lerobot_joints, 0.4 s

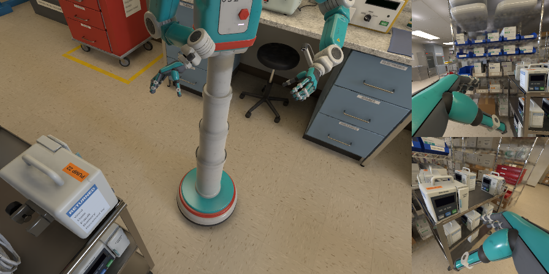R joints -33 12 -22 138 121 102 -39, 170 -217 1121, 63 -29 -72, -42 -91 0, 63, tips 10 -8 81, 14 69 82, 3 70 83, -8 70 80, -19 69 68. L joints -1 64 -37 108 -15 26 110, 260 108 1147, -4 -86 -51, -90 25 -36, 63, tips 10 8 81, 14 -69 82, 3 -70 83, -8 -70 80, -19 -69 68. Torso joints 634. Camera 702 -271 1563, -61 20 -77, 27 96 4
{"right_j1.pos": -33.2, "right_j2.pos": 11.7, "right_j3.pos": -22.1, "right_j4.pos": 138.0, "right_j5.pos": 120.7, "right_j6.pos": 102.2, "right_j7.pos": -39.2, "right_grip.pos": 100, "right_thumb_x.pos": 9.8, "right_thumb_y.pos": -7.6, "right_thumb_z.pos": 81.3, "right_index_x.pos": 13.9, "right_index_y.pos": 69.4, "right_index_z.pos": 82.1, "right_middle_x.pos": 2.6, "right_middle_y.pos": 69.8, "right_middle_z.pos": 82.7, "right_ring_x.pos": -8.3, "right_ring_y.pos": 70.0, "right_ring_z.pos": 80.3, "right_little_x.pos": -18.6, "right_little_y.pos": 68.6, "right_little_z.pos": 67.6, "left_j1.pos": -0.8, "left_j2.pos": 63.7, "left_j3.pos": -37.1, "left_j4.pos": 107.5, "left_j5.pos": -14.6, "left_j6.pos": 25.9, "left_j7.pos": 110.0, "left_grip.pos": 100, "left_thumb_x.pos": 9.9, "left_thumb_y.pos": 7.6, "left_thumb_z.pos": 81.4, "left_index_x.pos": 13.9, "left_index_y.pos": -69.4, "left_index_z.pos": 82.1, "left_middle_x.pos": 2.6, "left_middle_y.pos": -69.7, "left_middle_z.pos": 82.7, "left_ring_x.pos": -8.3, "left_ring_y.pos": -70.2, "left_ring_z.pos": 80.2, "left_little_x.pos": -18.6, "left_little_y.pos": -68.6, "left_little_z.pos": 67.6, "t1.pos": 634.0}

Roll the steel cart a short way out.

{"right_j1.pos": -34.0, "right_j2.pos": 14.7, "right_j3.pos": -18.6, "right_j4.pos": 138.0, "right_j5.pos": 124.3, "right_j6.pos": 98.7, "right_j7.pos": -37.4, "right_grip.pos": 69, "right_thumb_x.pos": 10.8, "right_thumb_y.pos": 18.6, "right_thumb_z.pos": 84.4, "right_index_x.pos": 13.9, "right_index_y.pos": 55.1, "right_index_z.pos": 85.2, "right_middle_x.pos": 2.6, "right_middle_y.pos": 60.7, "right_middle_z.pos": 83.7, "right_ring_x.pos": -8.3, "right_ring_y.pos": 66.1, "right_ring_z.pos": 80.3, "right_little_x.pos": -18.6, "right_little_y.pos": 65.6, "right_little_z.pos": 68.6, "left_j1.pos": -0.7, "left_j2.pos": 63.8, "left_j3.pos": -37.1, "left_j4.pos": 107.6, "left_j5.pos": -14.5, "left_j6.pos": 26.0, "left_j7.pos": 110.1, "left_grip.pos": 100, "left_thumb_x.pos": 9.9, "left_thumb_y.pos": 7.6, "left_thumb_z.pos": 81.4, "left_index_x.pos": 13.9, "left_index_y.pos": -69.4, "left_index_z.pos": 82.1, "left_middle_x.pos": 2.6, "left_middle_y.pos": -69.7, "left_middle_z.pos": 82.7, "left_ring_x.pos": -8.3, "left_ring_y.pos": -70.2, "left_ring_z.pos": 80.2, "left_little_x.pos": -18.6, "left_little_y.pos": -68.6, "left_little_z.pos": 67.6, "t1.pos": 634.0}
